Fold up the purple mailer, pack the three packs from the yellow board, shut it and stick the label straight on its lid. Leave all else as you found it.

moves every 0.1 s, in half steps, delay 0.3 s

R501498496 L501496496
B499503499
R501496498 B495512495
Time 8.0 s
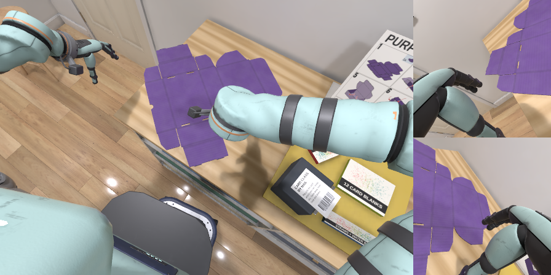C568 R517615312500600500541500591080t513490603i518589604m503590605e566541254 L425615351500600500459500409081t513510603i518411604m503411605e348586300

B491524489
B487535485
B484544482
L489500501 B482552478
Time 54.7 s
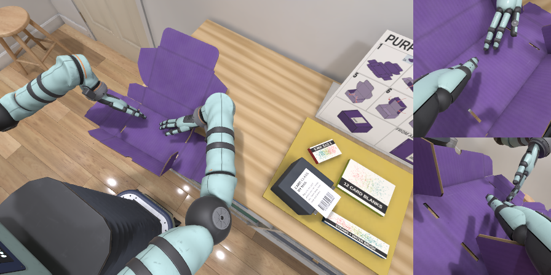C568 R479659315490598481405496532024t547587562i522621581m503629586e499605248 L429647319498569427431446452025t546413563i523380581m504372586e347629319

R478518489501520504500
R480520490501518504500
R482522492501516504500i500500499
R484524491498516506500
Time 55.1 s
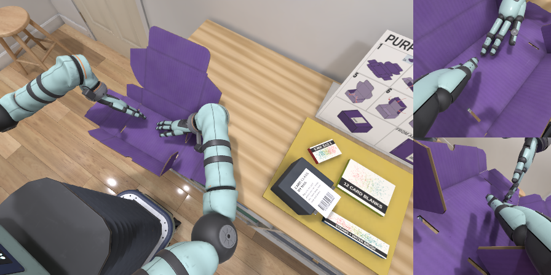C568 R475660313489598486411496546024t547587562i522620582m503629586e502609241 L429647318497568427431446452025t546413563i523380581m504371585e347629319

R488526490498516508500
R490526491498512508500 Lm480516512
R494526494498510508500 L497512495489498513500
R497520497492504504500 L499494489490492512500m480517512e503494509
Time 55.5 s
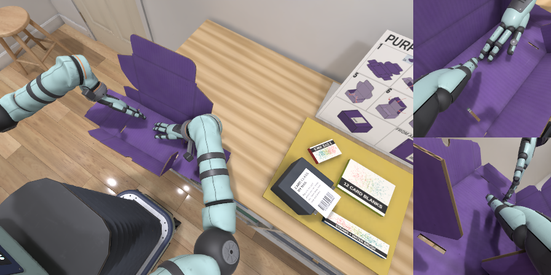C568 R471662311487599490418495557024t547587562i522620581m503629585e504613234 L429647318497568427431446452025t546413563i523380581m504371585e347629319

R500516500490500499500m500498503 L497472484491490508500e498490514
R500512500489498496500m500497503 L488462486498500499500m486515509
R499508497489498496500i500499501m499494508 L479456487509512490500m502499500
R497508497490498497500i500499502 L473456487515520486500m512489493
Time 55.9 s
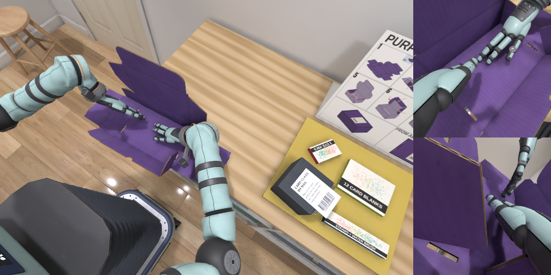C568 R470664310486599493422494563026t547587562i522620581m504633580e504616229 L429645317499568427433445450022t546413563i523380581m491378591e347629319

R497508497m498491511 L470458490516522482500m514489493
Ri499499502 L466466500517522480500m512490493e474504490
Ri499498503m499491512 L462478513515522480500m507494495e473512479
Rm499489513 L456502539511518478500m505496496e465524464
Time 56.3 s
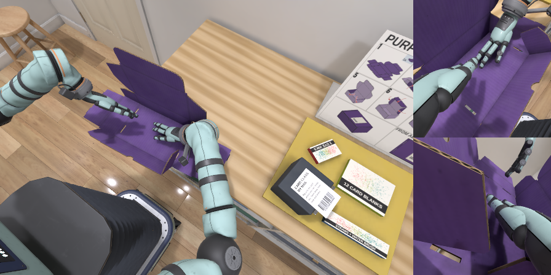C568 R470664310487599491422496563028t547587562i523622579m504634578e505615230 L425636314498574433424455453021t546413563i523380581m492379593e343627321

L447524561510514476500m503498497e463532451
Rm498487514 L443536572510512474500m502499498e469532446
Ri500498502 L442542576510512474500m501498497e480526452
L442542576510514474500e491520463
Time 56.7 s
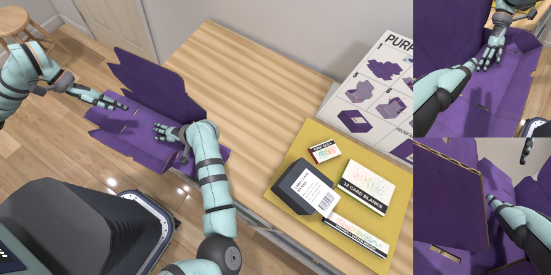C568 R470664310487599491422495563027t547587562i522621581m504633580e504615230 L416634320502581442412474461024t546413563i523380581m502373588e336630316

Rm498488513 L442542576512514475500e497514476
Rm498487514 L444540579512512475500e503506490
L448536570509510478500e508500502
Rm498486515 L470522541506506487500
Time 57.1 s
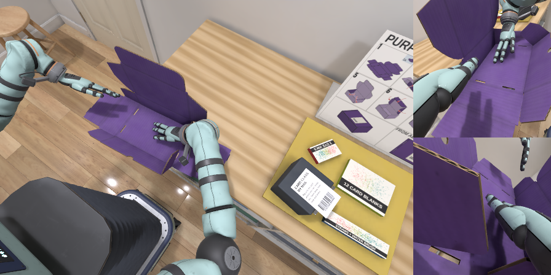C568 R470664310486599491422495563026t547587562i522620582m504632581e504615230 L403643337514584447405497469024t546413563i523380581m503373589e330635306

Rm498485515
Rm498485516
Ri501500500m498484516
Rm498483517
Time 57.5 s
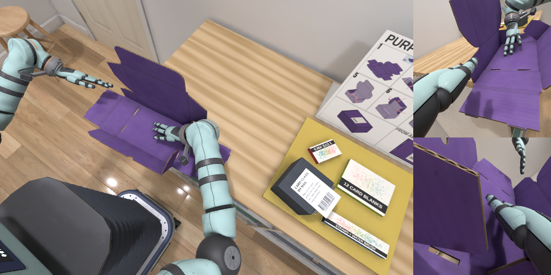C568 R470664310486599491422495562026t547587562i522620582m504632581e504615230 L395650349523584451404512475024t546413563i523380581m504373589e331636305

hold
Rm498482517 L502500501
Rm498482517
Ri499500500m498481518 L502500501
Rm498480518
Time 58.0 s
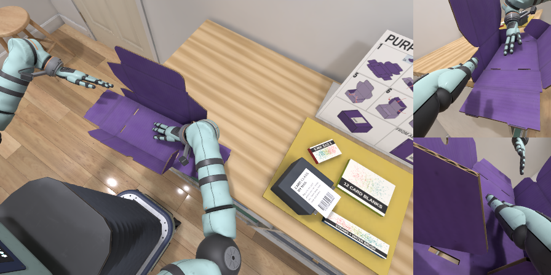C568 R470664310486599491422494562026t547587562i523620582m504632582e504615230 L395650349523584451404511475024t546413563i523380581m504373589e331636305

Rm498479518 L500498500
Rm498479519
Rm498478519 L509506518
Rm498478519 L525518548500498500500
Rm498477519 L537520549
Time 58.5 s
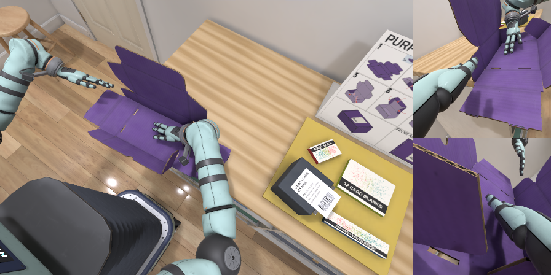C568 R469664310486599491422494562025t547587562i522620582m504631583e504615230 L395650350523584451404511475024t546413563i523380581m504373589e331636305

L545512529
Rm498476520 L552498495e541504505
L556484463502502501500e531514487
Rm498476520 L533486450502504501500
